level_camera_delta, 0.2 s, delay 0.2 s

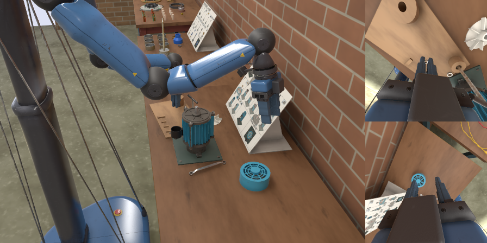R 252 540 848, 20 97 -17, -64 0 -77, 46. L -49 823 1412, 1 100 1, 80 0 -59, 8. Base. Camera 906, -1 55 84, 100 2 0

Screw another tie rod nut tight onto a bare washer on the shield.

R500500500 L507431431500423500497 B500500500
